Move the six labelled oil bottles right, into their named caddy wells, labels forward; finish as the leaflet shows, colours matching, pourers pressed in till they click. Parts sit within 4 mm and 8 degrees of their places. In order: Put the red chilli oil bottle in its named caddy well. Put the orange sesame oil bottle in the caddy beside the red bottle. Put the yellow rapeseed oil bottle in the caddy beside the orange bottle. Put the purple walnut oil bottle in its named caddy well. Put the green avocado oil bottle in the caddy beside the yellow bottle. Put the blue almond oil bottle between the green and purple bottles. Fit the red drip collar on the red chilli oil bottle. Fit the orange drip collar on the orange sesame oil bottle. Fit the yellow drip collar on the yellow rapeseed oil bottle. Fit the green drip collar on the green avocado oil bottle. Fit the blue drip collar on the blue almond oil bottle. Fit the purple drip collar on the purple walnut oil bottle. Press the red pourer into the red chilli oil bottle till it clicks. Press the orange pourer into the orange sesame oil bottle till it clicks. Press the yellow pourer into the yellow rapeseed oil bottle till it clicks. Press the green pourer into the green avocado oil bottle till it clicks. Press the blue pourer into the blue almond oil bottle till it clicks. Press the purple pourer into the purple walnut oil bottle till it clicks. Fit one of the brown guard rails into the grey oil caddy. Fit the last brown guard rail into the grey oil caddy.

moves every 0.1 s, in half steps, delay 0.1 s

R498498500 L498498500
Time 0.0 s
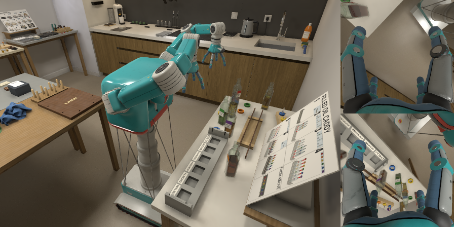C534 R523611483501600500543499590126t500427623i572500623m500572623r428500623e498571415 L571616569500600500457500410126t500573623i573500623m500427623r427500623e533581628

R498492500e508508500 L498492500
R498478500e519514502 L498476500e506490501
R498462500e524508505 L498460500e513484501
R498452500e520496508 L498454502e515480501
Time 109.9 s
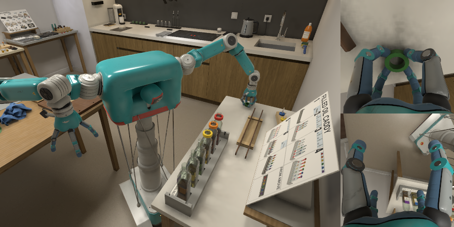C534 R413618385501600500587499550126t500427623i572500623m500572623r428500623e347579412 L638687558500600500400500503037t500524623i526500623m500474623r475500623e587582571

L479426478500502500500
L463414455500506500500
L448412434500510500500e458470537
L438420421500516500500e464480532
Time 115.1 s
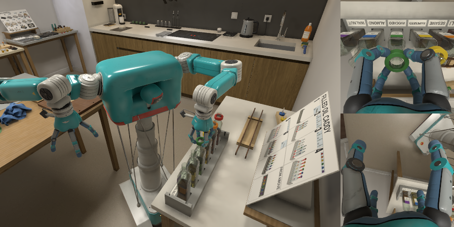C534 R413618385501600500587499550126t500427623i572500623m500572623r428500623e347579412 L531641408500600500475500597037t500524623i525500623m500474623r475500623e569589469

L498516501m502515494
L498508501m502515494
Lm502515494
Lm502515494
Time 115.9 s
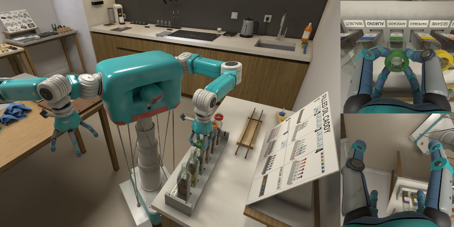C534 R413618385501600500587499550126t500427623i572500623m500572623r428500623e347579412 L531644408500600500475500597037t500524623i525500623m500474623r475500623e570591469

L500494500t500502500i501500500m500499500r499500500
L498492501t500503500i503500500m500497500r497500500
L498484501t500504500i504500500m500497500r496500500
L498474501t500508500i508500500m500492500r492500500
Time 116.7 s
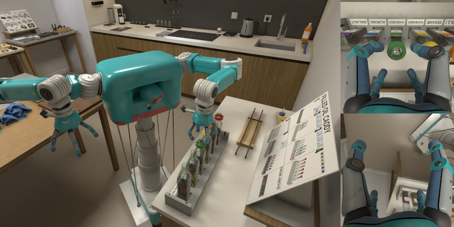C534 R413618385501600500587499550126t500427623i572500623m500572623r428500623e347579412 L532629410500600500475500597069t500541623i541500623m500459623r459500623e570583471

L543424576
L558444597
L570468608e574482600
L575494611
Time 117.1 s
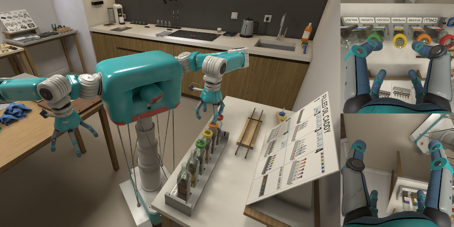C534 R413618385501600500587499550126t500427623i572500623m500572623r428500623e347579412 L544617429500600499475501597071t500542623i542500623m500458623r458500623e584577488

L575516611
L573532611503502500500
L570546608
L565556605
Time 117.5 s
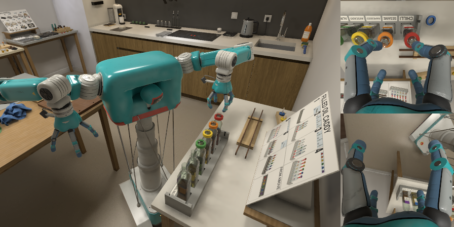C534 R413618385501600500587499550126t500427623i572500623m500572623r428500623e347579412 L560623452500600500475500597071t500542623i542500623m500458623r458500623e596581514

L555568602e518514627
L544580595
L531594586500502500500
L517606574
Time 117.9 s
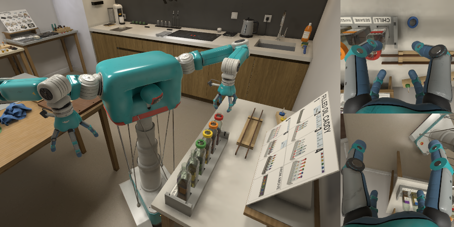C534 R413618385501600500587499550126t500427623i572500623m500572623r428500623e347579412 L570641473500600500476500597071t500542623i542500623m500458623r458500623e598584540

L505614563
L497620554
L491614543
L488600533
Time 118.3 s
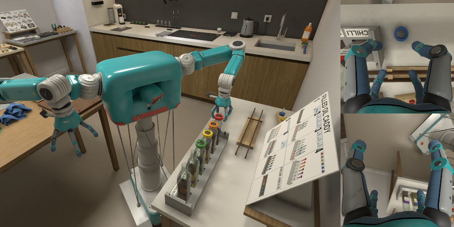C534 R413618385501600500587499550126t500427623i572500623m500572623r428500623e347579412 L570667485501600500476500597071t500542623i542500623m500458623r458500623e598591548

L489576524
L491548515
L495524507e503504495
L498508504e502500499
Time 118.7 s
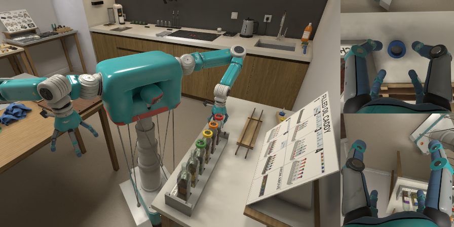C534 R413618385501600500587499550126t500427623i572500623m500572623r428500623e347579412 L568680489501600500477500597071t500542623i542500623m500458623r458500623e599596547

hold
hold
hold
L500506497t500495500i495500500m500505500r505500500
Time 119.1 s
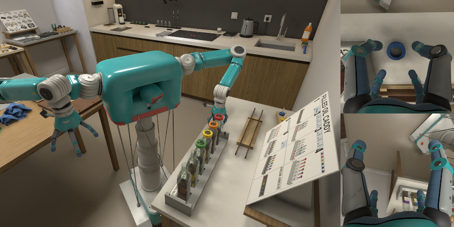C534 R413618385501600500587499550126t500427623i572500623m500572623r428500623e347579412 L568680489501600500477500597071t500542623i542500623m500458623r458500623e599596547

L500516497
L500532497t500495500i495500500m500505500r505500500
L500542497t500495500i495500500m500505500r505500500
L500536500t500495500i495500500m500505500r505500500
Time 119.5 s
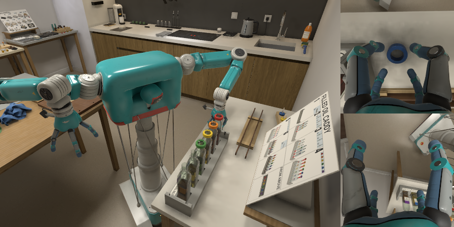C534 R413618385501600500587499550126t500427623i572500623m500572623r428500623e347579412 L569687488501600500477500597061t500537623i538500623m500463623r462500623e600601545

L498522501498500501500t500495500i495500500m500506500r505500500
L498508501t500494500i494500500m500506500r505500500
Lt500494500i494500500m500506500r506500500
Lt500494500i494500500m500506500r505500500
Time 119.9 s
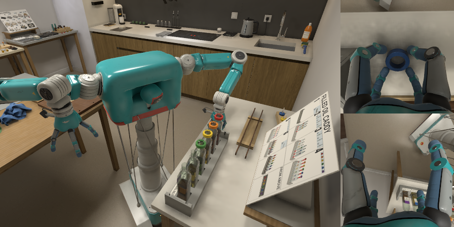C534 R413618385501600500587499550126t500427623i572500623m500572623r428500623e347579412 L568690488500600499477501597047t500530623i531500623m500469623r468500623e600603544

L500498500t500494500i494500500m500506500r505500500
Lt500494500i494500500m500506500r506500500
Lt500494500i494500500m500506500r506500500
Lt500500499i494500500m500501500r506500500
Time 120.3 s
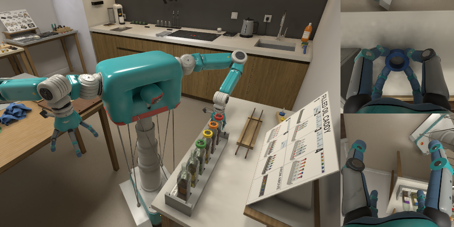C534 R413618385501600500587499550126t500427623i572500623m500572623r428500623e347579412 L568690488500600499477501597038t500525624i526500624m500474624r474500624e600603544

Lt500496498i495500498m500506498r504500498
L501496502t500492497i490500496m500512495r509500496
L500484503t500488496i485500493m500517493r515500494
L498468501t500488495i484500493m500518492r516500493
L497438500t500488495m500517493r515500494
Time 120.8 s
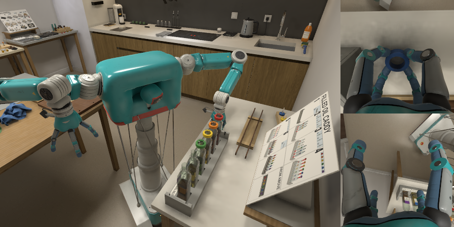C534 R413618385501600500587499550126t500427623i572500623m500572623r428500623e347579412 L568688488500600499477501597036t500524623i524500623m500475623r475500623e600601545

L495410497
L487386490
L479372484502500499500
L467370473e497452477
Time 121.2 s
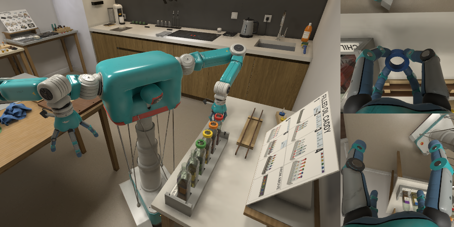C534 R413618385501600500587499550126t500427623i572500623m500572623r428500623e347579412 L567667486500600499477501597036t500524623i524500623m500475623r475500623e598590548

L457376460
L446388443
L439400428500498500500
L438418411
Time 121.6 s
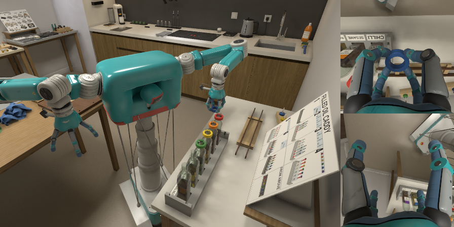C534 R413618385501600500587499550126t500427623i572500623m500572623r428500623e347579412 L556642476500600499476501597036t500524623i524500623m500475623r475500623e599584531

L439434397e479480360
L442452385500498500500
L449468377
L455484372
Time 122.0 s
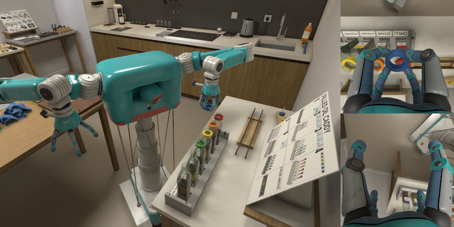C534 R413618385501600500587499550126t500427623i572500623m500572623r428500623e346579412 L543629453500600500475500597036t500524623i524500623m500475623r475500623e592581501

L459492368
L459498368
L458504366
L455512369
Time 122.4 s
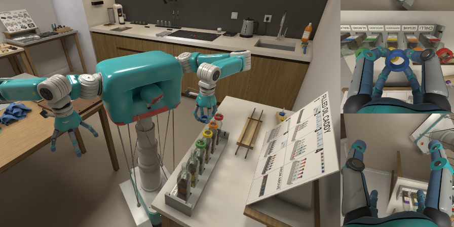C534 R413618385501600500587499550126t500427623i572500623m500572623r428500623e347579412 L534628424500600501475499597036t500524623i524500623m500475623r475500623e577583477

L452516374
L454520390
L461518408
L474514436
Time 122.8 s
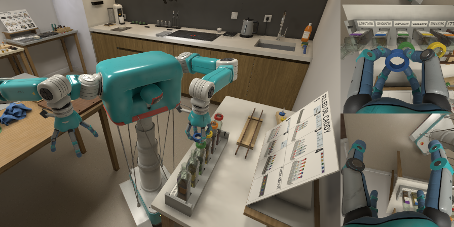C534 R413618385501600500587499550126t500427623i572500623m500572623r428500623e347579412 L524632399500600501475499597036t500524623i524500623m500475623r475500623e555586461

L484508461
L495504481
hold
L501498502
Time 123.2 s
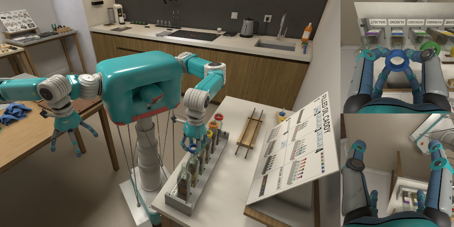C534 R413618385501600500587499550126t500427623i572500623m500572623r428500623e347579412 L521634391501600500475500597036t500524623i524500623m500475623r475500623e548587458

hold
hold
L500498503
L500500503
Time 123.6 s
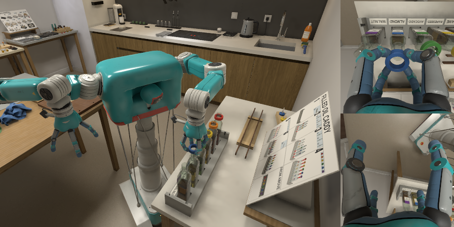C534 R413618385501600500587499550126t500427623i572500623m500572623r428500623e347579412 L521634391501600500475500597036t500524623i524500623m500475623r475500623e549587458

L501500504
L501502504
L500504503
L500510503
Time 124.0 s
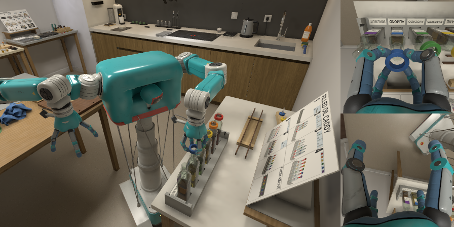C534 R413618385501600500587499550126t500427623i572500623m500572623r428500623e347579412 L522635392501600500475500597036t500524623i524500623m500475623r475500623e550588458

L500518503
L500522503
L498526501
L498526501
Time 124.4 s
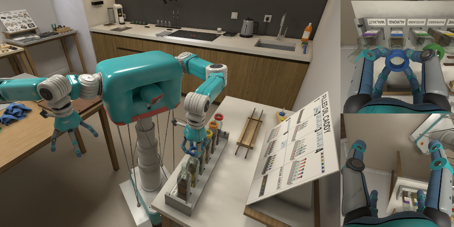C534 R413618385501600500587499550126t500427623i572500623m500572623r428500623e347579412 L522640392501600500475500597036t500524623i524500623m500475623r475500623e550590458

L500520500
L500512500
L498504501
hold
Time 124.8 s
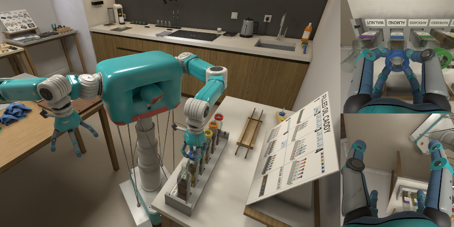C534 R413618385501600500587499550126t500427623i572500623m500572623r428500623e347579412 L522644392501600500475500597036t500524623i524500623m500475623r475500623e551592458

hold
hold
L498496501t500494498i492500497m500509497r508500497
L498494501t500501500i499500500m500501500r501500500
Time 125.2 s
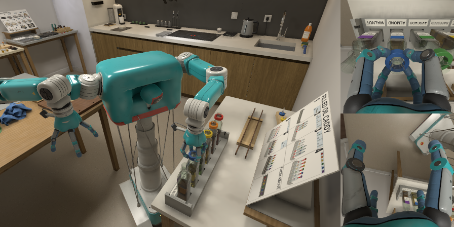C534 R413618385501600500587499550126t500427623i572500623m500572623r428500623e347579412 L522644392501600500475500597036t500524623i524500623m500475623r475500623e551592458

L498492501t500502500i501500500m500499500r499500500
L498490501t500503500i503500500m500497500r497500500
L501480502t500503500i503500500m500496500r496500500
L501466502t500507500i508500500m500492500r492500500
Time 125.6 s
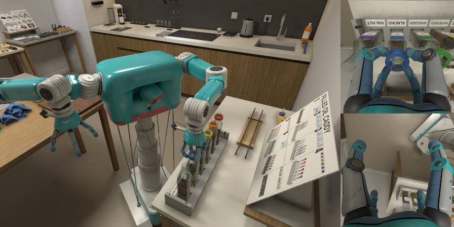C534 R413618385501600500587499550126t500427623i572500623m500572623r428500623e347579412 L521643392501600500475500597041t500527623i527500623m500472624r472500623e550591458

L501440504t500515500i515500500m500485500r485500500
L503418510i514500500
L517412530500496500500
L533416553500492500500r496500500
